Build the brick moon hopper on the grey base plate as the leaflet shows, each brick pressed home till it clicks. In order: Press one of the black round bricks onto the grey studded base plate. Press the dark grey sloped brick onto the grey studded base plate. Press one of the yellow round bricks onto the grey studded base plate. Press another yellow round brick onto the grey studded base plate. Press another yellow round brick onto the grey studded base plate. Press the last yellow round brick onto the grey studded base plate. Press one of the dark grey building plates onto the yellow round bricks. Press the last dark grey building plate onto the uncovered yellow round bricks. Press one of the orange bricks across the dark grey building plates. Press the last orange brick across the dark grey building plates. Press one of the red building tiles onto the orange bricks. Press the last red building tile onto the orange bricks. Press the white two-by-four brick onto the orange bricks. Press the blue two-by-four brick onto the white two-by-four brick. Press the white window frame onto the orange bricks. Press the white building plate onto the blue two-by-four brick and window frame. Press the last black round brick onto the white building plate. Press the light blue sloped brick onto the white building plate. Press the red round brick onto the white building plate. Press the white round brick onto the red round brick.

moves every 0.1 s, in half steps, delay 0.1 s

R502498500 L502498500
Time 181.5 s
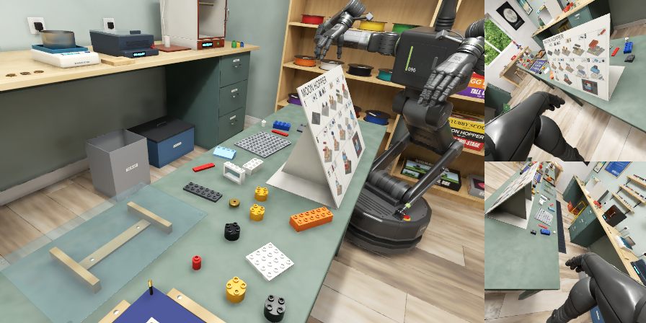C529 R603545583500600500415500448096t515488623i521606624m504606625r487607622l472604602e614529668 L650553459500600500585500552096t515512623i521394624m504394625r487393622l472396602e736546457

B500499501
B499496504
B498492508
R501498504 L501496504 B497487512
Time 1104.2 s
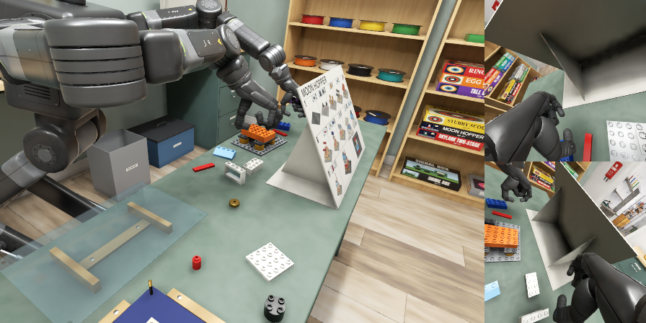C529 R515570413501600499598499518024t517519606i516574608m506543574r490540566l478539559e457520333 L554587491500600500400500504014t518473607i517432607m506457574r490460566l478461559e467512537

L495502497500432500500
L495500497500432500500
L495500497502434500500
L495502497502436500500
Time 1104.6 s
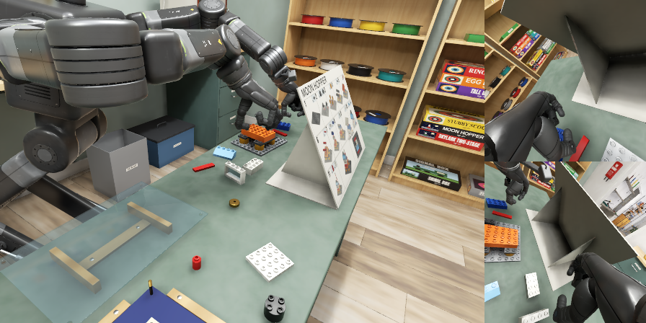C529 R515570413501600499598500518024t517519606i516574608m506543574r490540566l478539559e458520333 L553587491500600500409500458014t518473607i517432607m506457574r490460566l478461559e471512530

L495502497500446500500
L495504497500458500500
L496508499500474500500
L496518499502488500500e511518478
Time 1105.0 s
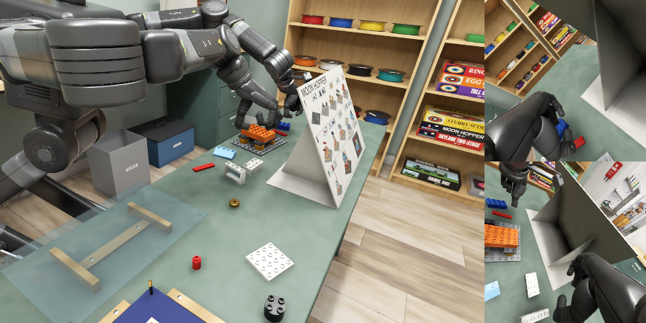C529 R515570413501600499598500518024t517519606i516574608m506543574r490540566l478539559e458520333 L553587491500600500429500429014t517473607i517432607m506457574r490460566l478461559e474513521

L496520499
L496516497500500500500
L498510498
hold
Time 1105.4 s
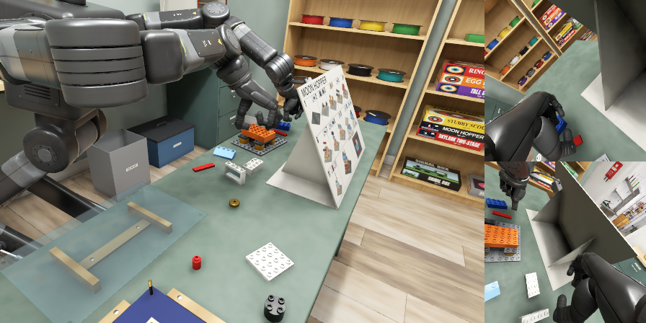C529 R515570413501600499598500518024t517519606i516574608m506543574r490540566l478539559e458520333 L553591491500600500431500427014t518473607i517432607m506457574r490460566l478461559e475515519

hold
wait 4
L496492499t500495500i500505501
L494482499500502500500
L494464499500510498500i501505500
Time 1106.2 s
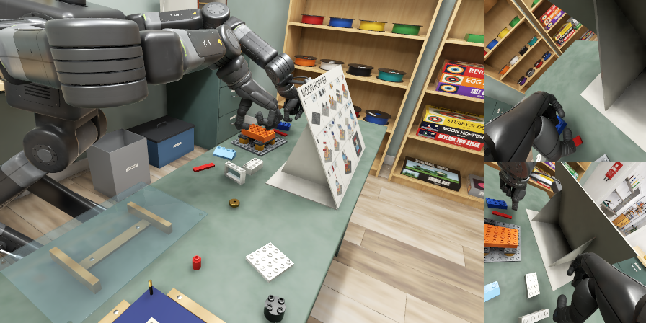C529 R515570413501600499598500518024t517519606i516574608m506543574r490540566l478539559e458520333 L553590491500600500431500427010t517471607i517435608m506457574r490460566l478461559e475515519

L492452498500520500500t500498500i501506500
L487456502500536500500i501506500
L484468501500550500500t500499500i500505500e475482552
L481486502500562500500t500497500i500506500
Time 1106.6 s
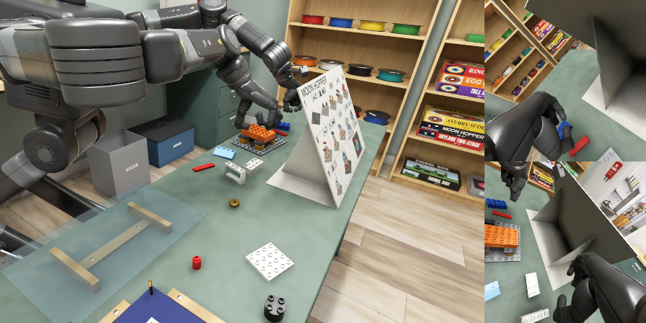C529 R515570413501600499598499518024t517519606i516574608m506543574r490540566l478539559e458520333 L552582492500600500419500441004t518468607i518442608m506457574r490460566l478461559e473510524

L479494502500566500500t500496500i501506500
L479500504500568500500t500496500i501506499
L479500502500568500500t500497500e470516557
L479502502500568500500t500497500e474518548
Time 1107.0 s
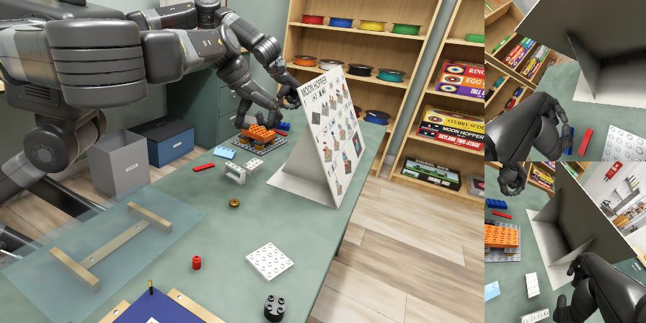C529 R515570413501600499598500518024t517519606i516574608m506543574r490540566l478539559e458520333 L548581493500600500401500483000t518464607i519448608m506457574r490460566l478461559e466509537

L479500502500568500500t500497500e477522542
L479500502500566500500t500495500e478530540
L481504502500562500500t500495499e484532531
L485514501498548500500t500498498i500502499
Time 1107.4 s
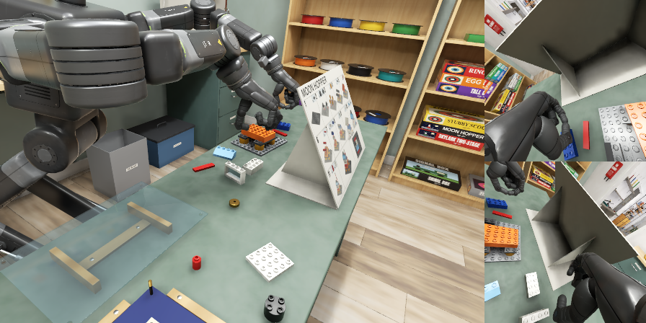C529 R515570413501600499598500518024t517519606i516574608m506543574r490540566l478539559e458520333 L545581493500600500404500529000t517461607i519448608m506457574r490460566l478461559e461511546

L488530500500534500500t500498498i500503498m500500497r500499498l501500498
L490548498500518500500r500500497
L494558499m500500497r500500497l501500497
L494550499500502500500m500500497r500500497
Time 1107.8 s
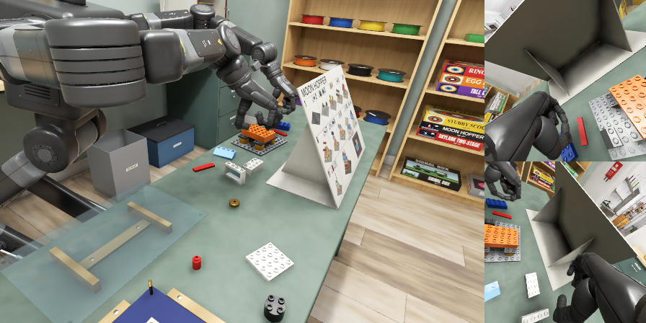C529 R515570413501600499598499518024t517519606i516574608m506543574r490540566l478539559e457520333 L543587494500600500412500548000t517460606i519449607m506457572r490460564l479461557e460517549

L495532497l500499498
L495514497m500500498r500499498
hold
hold
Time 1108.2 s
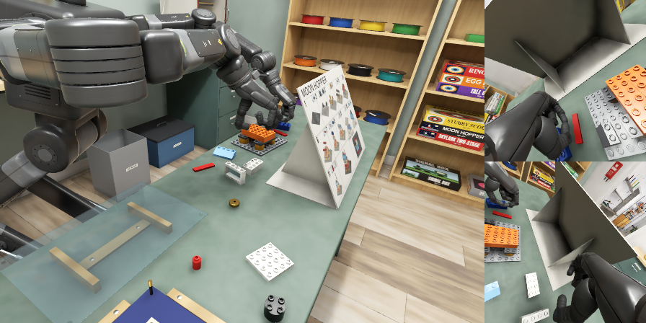C529 R515570413501600499598500518024t517519606i516574608m506543574r490540566l478539559e457520333 L543593494500600500412500548000t517460606i519449607m507457569r490459561l479460555e460520549

hold
hold
Lt501498499
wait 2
L497512495
L499526496t500499498
L496540497i500502499e513522488
L496542497
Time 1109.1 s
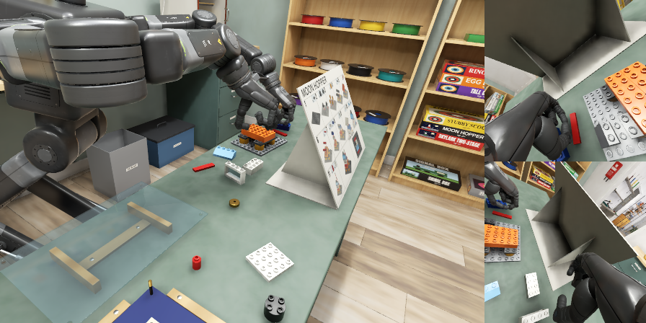C529 R515570413501600499598499518024t517519606i516574608m506543574r490540566l478539559e457520333 L543597494500600500412500548000t517461606i519449607m507457569r490459561l479460555e461522549

L495536497t500498499
L495530497
L495524497
L495518497500498500500
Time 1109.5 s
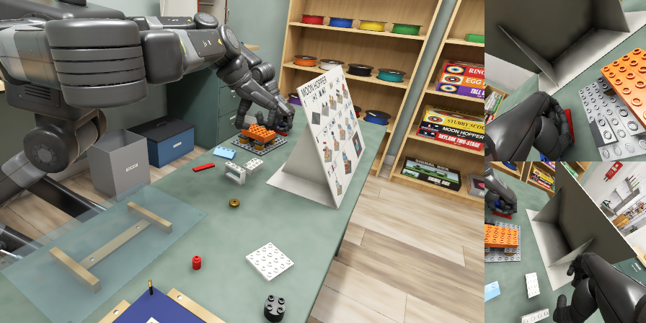C529 R515570413501600499598499518024t517519606i516574608m506543574r490540566l478539559e458520333 L543604494500600500412500548000t517461606i519449607m507457569r490459561l479460555e462524547

L499510496
L503510495t501497499
L516510491t501496499i501502500m500499498r500499498l500500499
L529510489l500499498
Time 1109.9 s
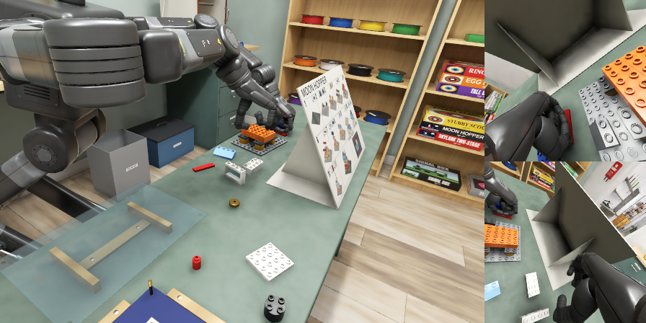C529 R515570413501600499598499518024t517519606i516574608m506543574r490540566l478539559e458520333 L545604493500600499412501548000t517461606i520450606m507457568r490459561l479460555e463525547

L535508489t500495499m500500497r500499498
L533508488m500500498r499499498
L522508490i499502499l500500499
L512502492t501496498
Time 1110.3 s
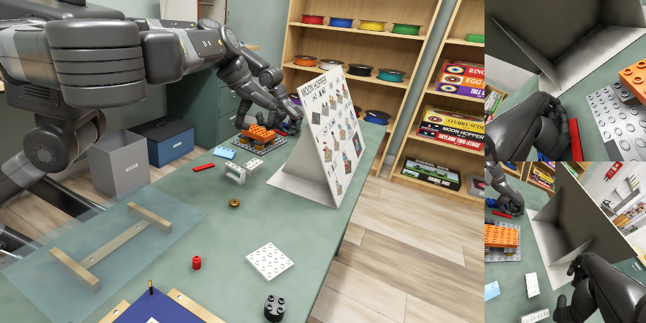C529 R515571413500600499598500518024t517519606i516574608m506543574r490540566l478539559e458520333 L552606492499600499412500548000t517460606i520450607m507456565r490458558l478459553e467528541

L501498496i500503498m500500499
L496496497
L496486497
L496476497
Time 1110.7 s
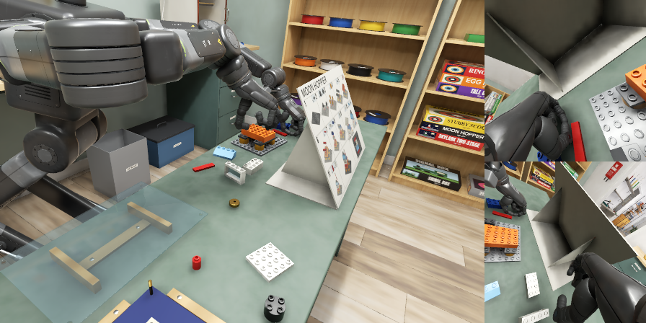C529 R515570413501600499598499518024t517519606i516574608m506543574r490540566l478539559e458520333 L554605491500600499412500548000t517460606i519450607m507456564r490458558l478459552e468529540

L496464497t501500499i500498499m500500502r500501501l501501501e501490496
L495460497t500507501i498489501m500502504r501502503l501502503
L495468497t500512501i498484500m500500506r500502507l501502506
Lt499512501i498486501m500500504
